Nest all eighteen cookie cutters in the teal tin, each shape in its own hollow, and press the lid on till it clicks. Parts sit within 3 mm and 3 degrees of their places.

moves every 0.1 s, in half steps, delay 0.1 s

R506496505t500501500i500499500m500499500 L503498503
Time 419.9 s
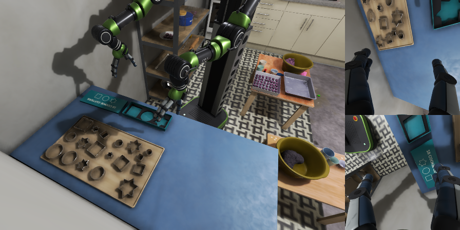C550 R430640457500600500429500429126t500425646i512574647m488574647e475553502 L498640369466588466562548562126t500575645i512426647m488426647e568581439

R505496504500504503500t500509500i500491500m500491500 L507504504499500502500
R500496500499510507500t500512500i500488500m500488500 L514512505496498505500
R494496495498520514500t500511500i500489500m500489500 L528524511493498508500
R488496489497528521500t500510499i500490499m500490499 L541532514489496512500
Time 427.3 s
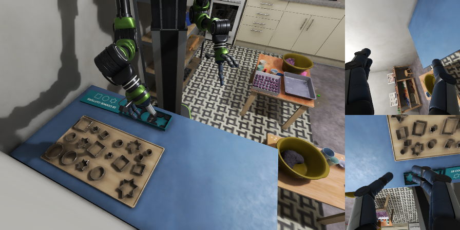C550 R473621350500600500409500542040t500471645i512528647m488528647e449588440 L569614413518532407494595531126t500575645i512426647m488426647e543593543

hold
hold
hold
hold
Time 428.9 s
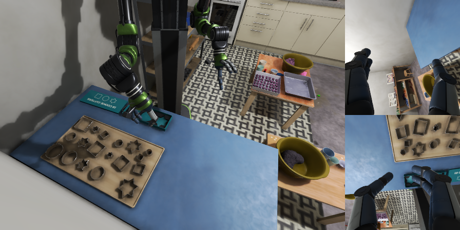C550 R474630350500600500409500542040t500471645i512528647m488528647e449595440 L570624413518532407494595531126t500575645i512426647m488426647e544600543

R500556503e500554500 L500556503e500556500
R499552502e500554500 L500554503e500556500
R499554502e500554500 L500554503e501556498
R499552502e500554497 L500552503e501556498
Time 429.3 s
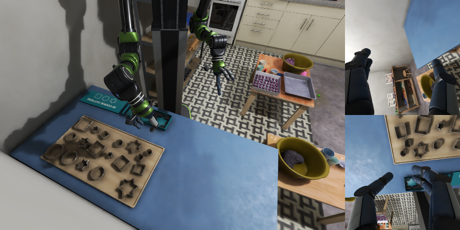C550 R474639350500600500409500542040t500471645i512528647m488528647e449605441 L570633413518532407494595531126t500575645i512426647m488426647e544609543

R500554503e501554498 L499554502e501556498
R500550503e501554498 L499550502e501556498
R500552503e501554498 L499552502e501556498
R500552503e501554498 L500552503e501556498
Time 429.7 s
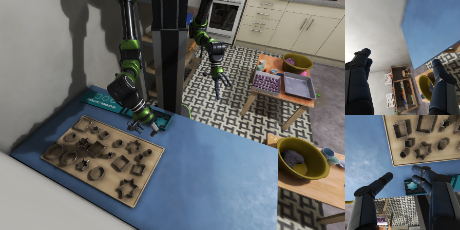C550 R474648350500600500409500542040t500471645i512528647m488528647e449614441 L570642413518532407494595531126t500575645i512426647m488426647e544618544

R500554503e501554498 L500554503e501556498
R499554502e501554498 L500554503e501556498
R499554502e501554498 L500554503e501556498
R499554502e500554497 L500554503e501556498
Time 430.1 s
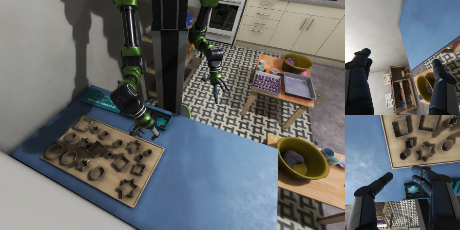C550 R474657350500600500409500542040t500471645i512528647m488528647e449623441 L570651413518532407494595531126t500575645i512426647m488426647e544627544

R500554503e501554498 L499554502e501556498
R500550503e501554498 L499552502e500556497
R500548503e500554497 L499550502e500556497
R502542501e501552496 L500544503e500558497
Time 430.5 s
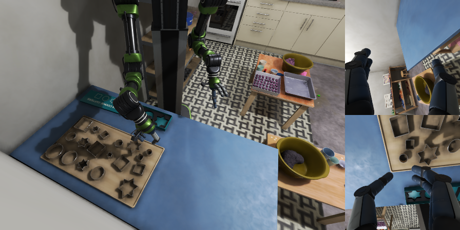C550 R474666350500600500409500542040t500471645i512528647m488528647e449632441 L570660413518532407494595531126t500575645i512426647m488426647e544636544

R500532500e501544496 L502532501e501550496
R500520500 L502520501
R499508502
hold
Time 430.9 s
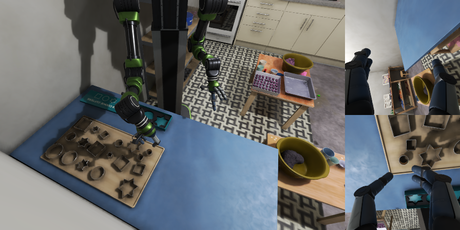C550 R474671350500600500409500542040t500471645i512528647m488528647e449639440 L570666413518532407494595531126t500575645i512426647m488426647e544644543

hold
hold
R490506502t500499500i500501500m500501500
R480514504 L499500502
R469534505500504500500
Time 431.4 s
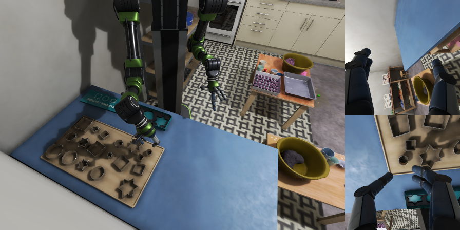C550 R473672350500600500409500542040t500471645i512528647m488528647e449639440 L570666413518532407494595531126t500575645i512426647m488426647e544644543

R465552504500508500500
R472560502
R483558501
R493542502
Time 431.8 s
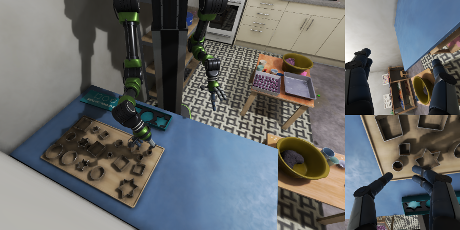C550 R468680350500600500411500545041t500470645i512528647m488528647e447641442 L570666413518532407494595531126t500575645i512426647m488426647e544644543

R497526503
hold
hold
hold
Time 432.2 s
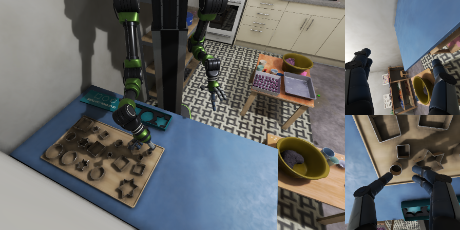C550 R468684351500600500411500545041t500470645i512528647m488528647e446642444 L570666413518532407494595531126t500575645i512426647m488426647e544644543

hold
R510504498
R521508494
R527510494
R524510494
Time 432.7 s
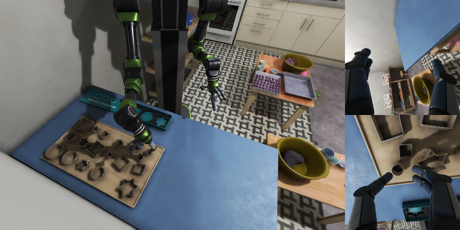C550 R470685350500600500411500545041t500470645i512528647m488528647e447641443 L570666413518532407494595531126t500575645i512426647m488426647e544644543

R517506496
R511504499
hold
hold
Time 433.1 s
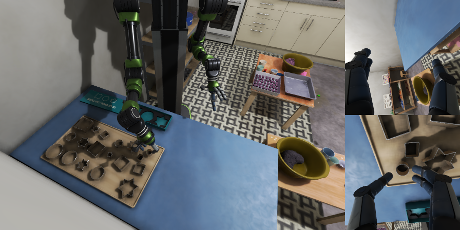C550 R472687349500600500411500545041t500470645i512528647m488528647e448641442 L570666413518532407494595531126t500575645i512426647m488426647e544644543

hold
R502508501
R503520500
R503532500501500498500
R503538500
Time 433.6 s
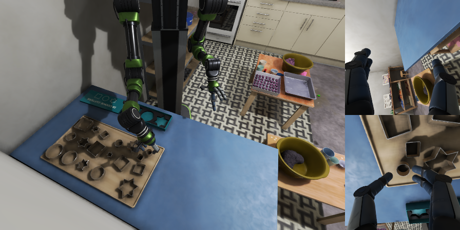C550 R473688349500600500411500545041t500470645i512528647m488528647e448641442 L570666413518532407494595531126t500575645i512426647m488426647e544644543

R500532500
R500522500
hold
R500502503
